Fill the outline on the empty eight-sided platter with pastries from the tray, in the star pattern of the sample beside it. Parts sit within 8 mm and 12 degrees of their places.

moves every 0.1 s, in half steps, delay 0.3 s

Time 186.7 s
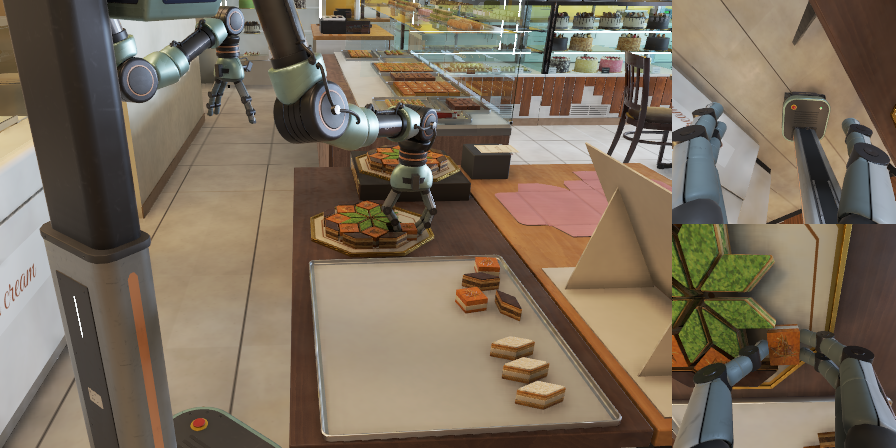C524 R538631537500600500600500508029t500477645i512523646m488523646e486554480 L428588624500600500579500439126t500575645i512426647m488426647e383556564

R509490500497504539500t500497500i500504500m500504500
R506494499497504539500t500494500i500506500m500506500
R494494496498502523500t500494500
R479496497
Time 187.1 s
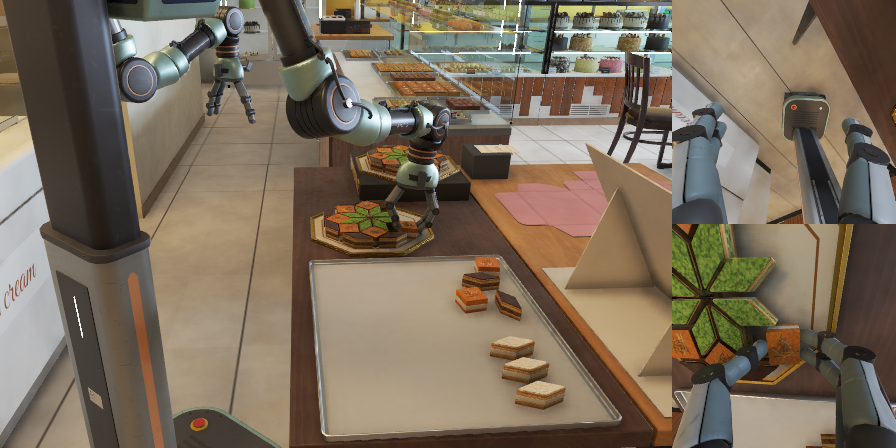C524 R538629537489599499599511507034t500474645i512525647m488525646e491553482 L428588624500600500579500439126t500575645i512426647m488426647e383556564

R470500495501500502500t500498500i500502500m500502500
R471500496
R479500497
R487500500
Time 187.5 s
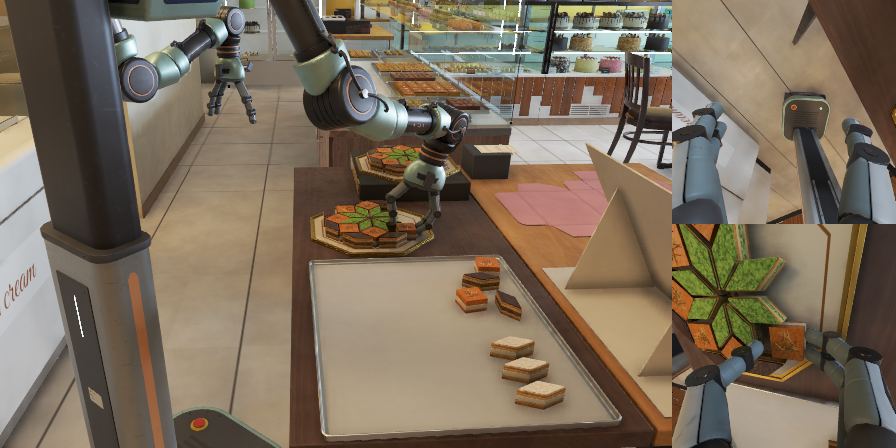C524 R536628537471596498595529505046t500468645i512531647m488531647e497550486 L429588624500600500579500439126t500575645i512426647m488426647e383556564

R493500499
hold
hold
R501488497t500496500i500504500m500504500
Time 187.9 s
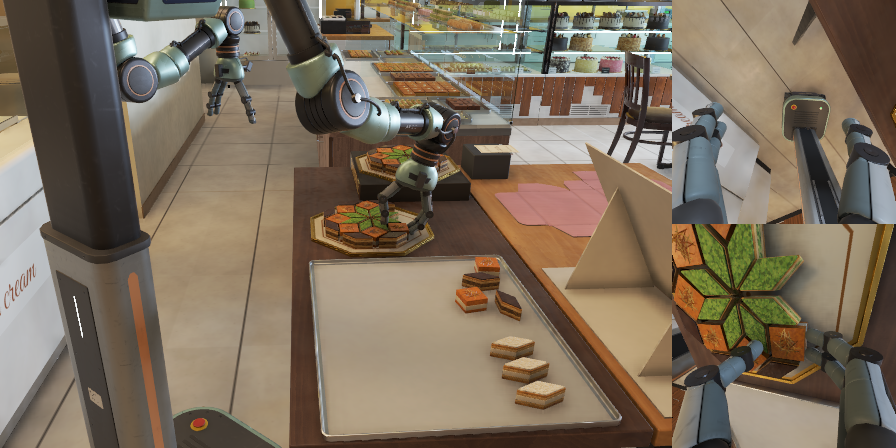C524 R532628537470596499595530505047t500468645i512531647m488531647e494551484 L428588624500600500579500439126t500575645i512426647m488426647e383556564

R505478497499500498500t500491500i500509500m500509500
R507472496
R509472491501500497500
R525474470501502484500
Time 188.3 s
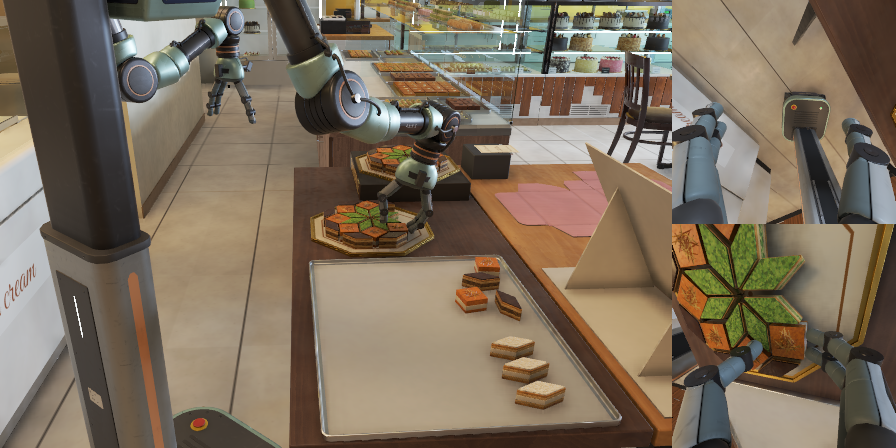C524 R532626536470596499595530505050t500466645i512533647m488533647e494551483 L428588624500600500579500439126t500575645i512426647m488426647e383556564

R547478445502506468500
R562482427501508462500
R572486417502508463500
R576490415502506477500
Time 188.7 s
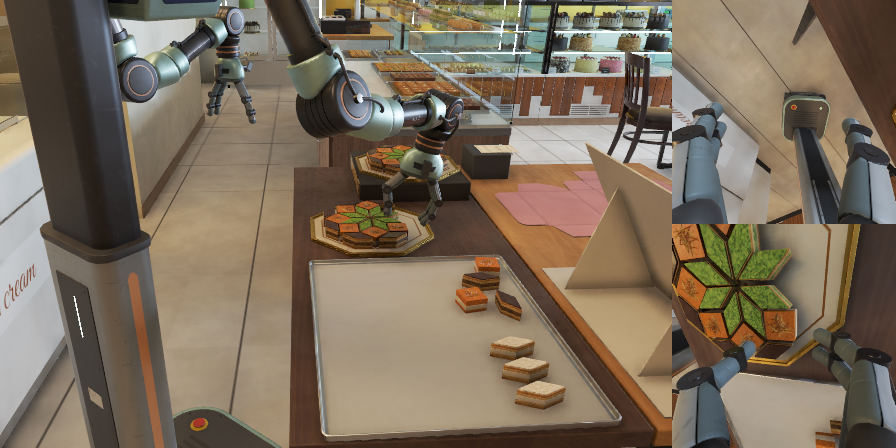C524 R537621532479598499598521504064t500459645i512540647m488540647e495551478 L428588624500600500579500439126t500575645i512426647m488426647e383556564

R577494417500506491500
R582498414499508498500
R580502418500508500500
R572504424500508500500
